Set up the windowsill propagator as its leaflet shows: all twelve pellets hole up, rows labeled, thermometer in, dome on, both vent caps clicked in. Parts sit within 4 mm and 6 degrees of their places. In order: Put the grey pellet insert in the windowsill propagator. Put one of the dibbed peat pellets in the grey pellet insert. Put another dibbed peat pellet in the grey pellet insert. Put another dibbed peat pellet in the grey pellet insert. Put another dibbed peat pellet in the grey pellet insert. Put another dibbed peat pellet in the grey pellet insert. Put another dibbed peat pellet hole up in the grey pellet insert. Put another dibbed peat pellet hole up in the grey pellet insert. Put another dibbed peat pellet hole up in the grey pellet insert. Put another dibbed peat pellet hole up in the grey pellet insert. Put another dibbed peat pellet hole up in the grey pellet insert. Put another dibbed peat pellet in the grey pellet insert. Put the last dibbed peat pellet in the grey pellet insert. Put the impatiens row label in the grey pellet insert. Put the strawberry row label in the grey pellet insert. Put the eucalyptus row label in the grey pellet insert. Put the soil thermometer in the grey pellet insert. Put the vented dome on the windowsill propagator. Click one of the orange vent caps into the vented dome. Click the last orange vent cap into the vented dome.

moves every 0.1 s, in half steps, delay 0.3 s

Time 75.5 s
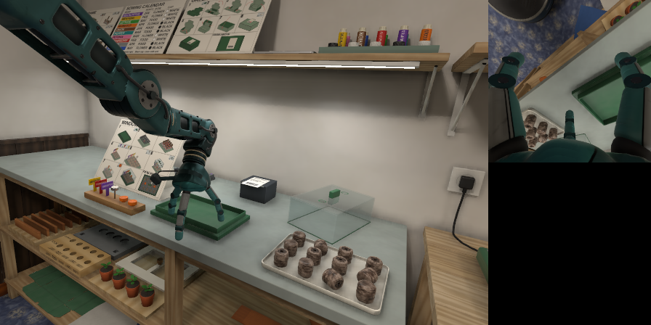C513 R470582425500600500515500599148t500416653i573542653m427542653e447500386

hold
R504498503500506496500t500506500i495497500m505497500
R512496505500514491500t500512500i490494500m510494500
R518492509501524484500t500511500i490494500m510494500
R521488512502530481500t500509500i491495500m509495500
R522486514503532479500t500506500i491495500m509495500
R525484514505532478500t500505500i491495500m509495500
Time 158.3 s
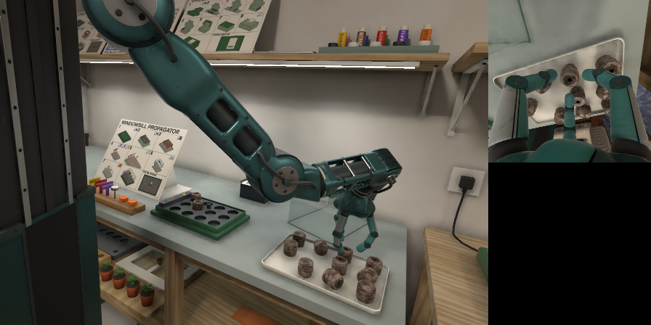C513 R575588418500600500518500402048t500468653i528516652m472516653e516532377

hold
Rt500503500i498499500m503499500
Rt500505500i493496500m507496500
Rt500505500i491495500m506497500
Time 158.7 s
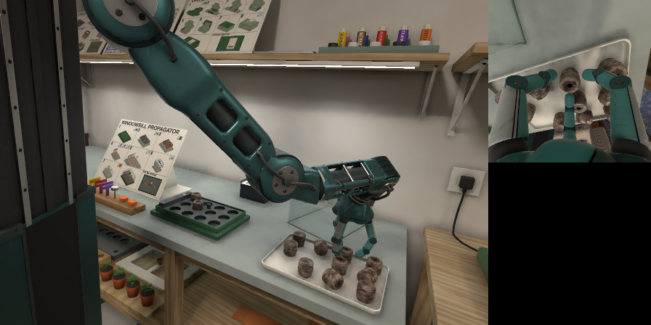C513 R575592418500600500518500402048t500468653i528516652m472516653e516532377

Rt500505500i496497500m505497500
Rt500505500i496498500m504498500
Rt500501500m502499500
Rt500503499i494496498m506497498
Rt500505497i491495496m508495496
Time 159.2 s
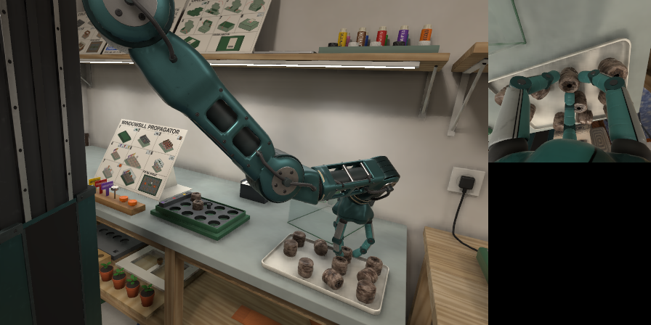C513 R575592418500600500518500402036t500473653i522512653m477513653e516532377

Rt500506497i492496496
Rt500507498i492495497m508495497
hold
hold
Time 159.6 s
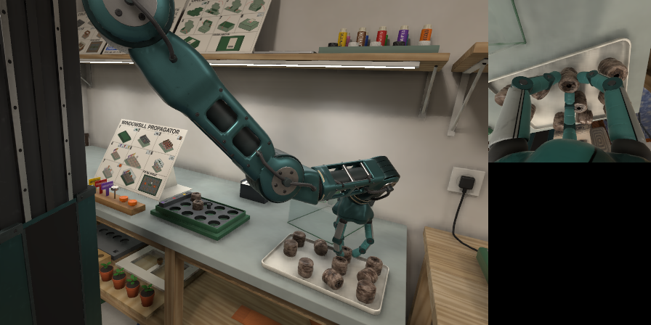C513 R575592418500600500518500402031t500475652i519511652m480512652e516532377

hold
R491476505500498500500
R480450509
R457434522500494500500
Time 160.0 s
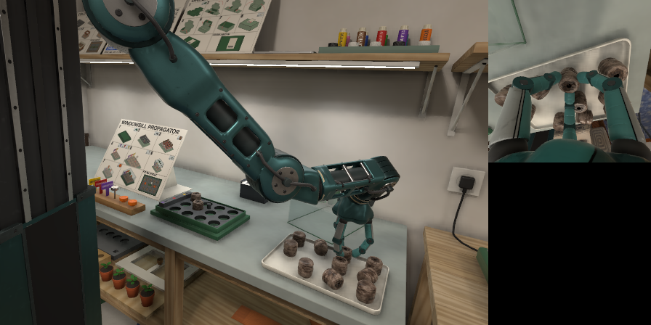C513 R575592418500600500518500402030t500476652i519511653m480512653e516532377

R434434533500492500500t500507497i491494496m509494496
R415450544500490500500t500508497i490494495m510494495
R405468548500490500500t500509497i489493495m511493495
R400482551498488501500m511493495
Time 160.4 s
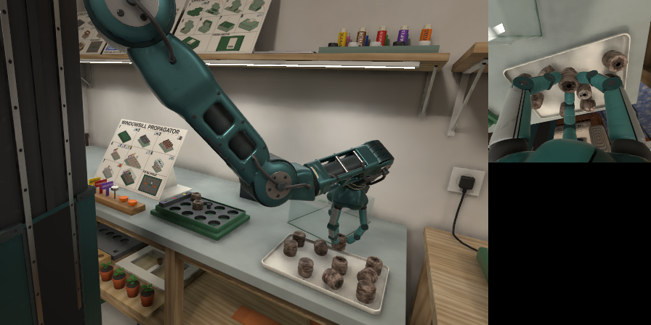C513 R569582421500600500521500402030t500476652i519511653m480512653e513535378

R398490552499486503500m511493495
R398496552499484503500m511493495
R401500552501484502500
R400504551500482500500t500506498i492495497m507495497
